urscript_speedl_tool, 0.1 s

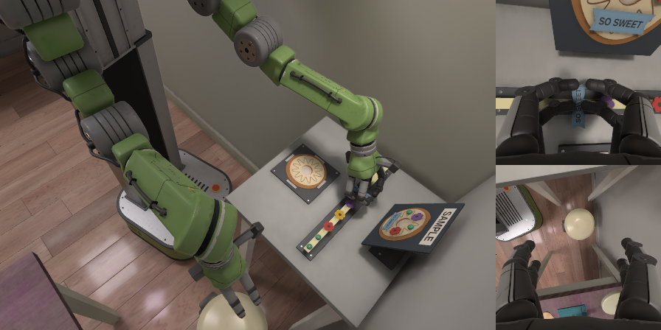R -10 641 149, 11 99 -1, 59 -7 -80, 126, tips 18 -74 147, 18 74 147, -18 74 147, -18 -74 147. L 363 736 380, 31 86 -42, -72 -8 -69, 8, tips 18 17 129, 18 -7 128, -18 -12 129, -18 12 130. Base. Camera 775, 4 84 54, 100 -5 0

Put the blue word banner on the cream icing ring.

speedl(in_tool([0.000, 0.000, 0.000, 0.00, 0.00, 0.00]), a=5) # right
rq_move(0) # right
set_thumb([0.000, 0.000, 0.000]) # right
set_index([0.000, 0.000, 0.000]) # right
set_middle([0.000, 0.000, 0.000]) # right
set_ring([0.000, 0.000, 0.000]) # right
speedl(in_tool([0.000, 0.005, -0.006, 0.00, 0.00, 0.00]), a=5) # left
rq_move(236) # left
set_thumb([0.000, -0.037, 0.024]) # left
set_index([0.000, -0.061, 0.029]) # left
set_middle([0.000, -0.043, 0.030]) # left
set_ring([0.000, 0.050, 0.029]) # left
set_base([0.000, 0.000, 0.00])
